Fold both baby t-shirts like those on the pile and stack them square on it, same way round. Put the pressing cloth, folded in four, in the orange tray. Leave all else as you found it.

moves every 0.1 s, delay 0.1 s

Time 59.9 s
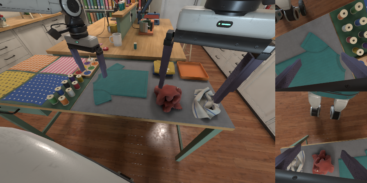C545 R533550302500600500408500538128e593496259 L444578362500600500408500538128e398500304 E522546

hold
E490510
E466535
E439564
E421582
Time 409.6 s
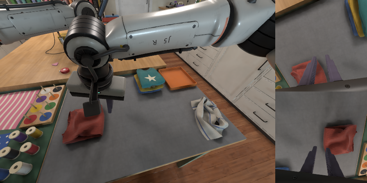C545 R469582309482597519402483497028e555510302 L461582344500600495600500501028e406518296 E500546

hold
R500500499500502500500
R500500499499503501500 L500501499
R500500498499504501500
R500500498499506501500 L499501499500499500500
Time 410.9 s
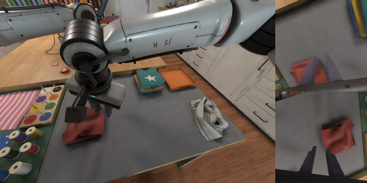C545 R468582306482596519406477526031e555509301 L460583342499600495600501503028e405519296 E500546

R500501496498512503503 L499502498500499501500
R499501495498512502500 L498502497
R499502496498512502500 L498502497500499500500
R499502496498512503505 L499502498
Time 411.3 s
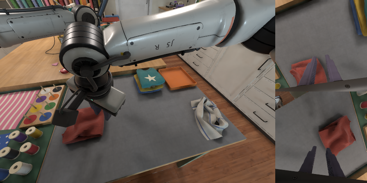C545 R468583303481596520414474543031e555508301 L460584341498600495600502505031e404519295 E500546

R499501496498512503500 L499502498500499501500
R499501496498512503500 L499502497500499501500
R499502496498512503500 L499502497500499501500
R499502497498512503500 L499503498
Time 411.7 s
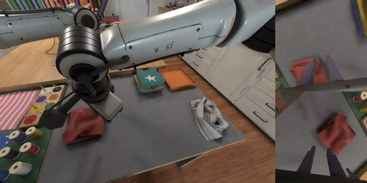C545 R468583302481596520425472560036e554508301 L459585340497600495600503506031e403519295 E500546

R499501497498512503500 L499503498499499501500
R499501497497512502503 L498502497499498501500
R499501497497512502500 L499502497
R499502498498512503504 L499502498500499500503
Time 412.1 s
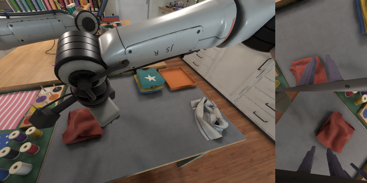C545 R467584300481596520438472574036e553507300 L459586339496600494600504508031e403519295 E500546

R499502498498512503500 L498502498500499500500
R500502498498512503500 L498502498500499501500
R499501498498512503500e498496498 L499502497500499501500
R499501498498512503500 L499502497
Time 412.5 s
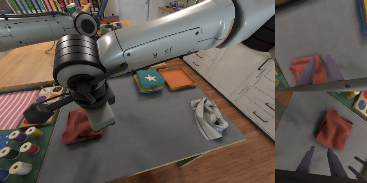C545 R467585299480596521454472584040e553506300 L458587338496600494599505510034e403520295 E500546

R499502498498512502500 L498502498500499500500
R499503499498512502503 L499503498
R499502500498513503500 L499503497499499501500
R499501500498512503500 L499503497
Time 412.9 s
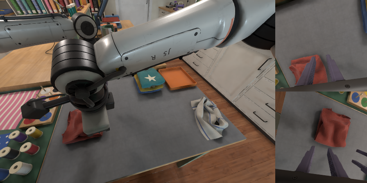C545 R467586299480596522472474592042e552506300 L458588337495600493599505511034e402520294 E500546

R499502500498512503500 L499502497500499501500
R499502501498511503500 L499502498500498501500
R500501500498507502500 L499501499
L500501499500500500500
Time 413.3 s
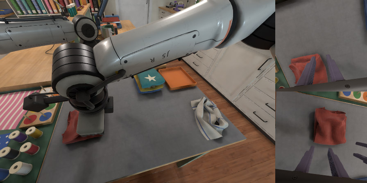C545 R466586299480595522489476596043e552506300 L457589336494600493599507513034e402520294 E500546

hold
L500500500
R500500500500501500500
R499501500499505501500 L499501499
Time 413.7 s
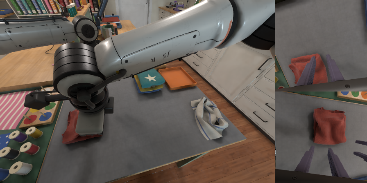C545 R466586299480596522491476597043e552506300 L457589336494600493599507513034e402520294 E500546

R499502500498509502500 L499502498500499500503
R499502500498512503500 L499502497
R498502500498512503500 L499502498500499501500
R498503500498512503500 L498503498
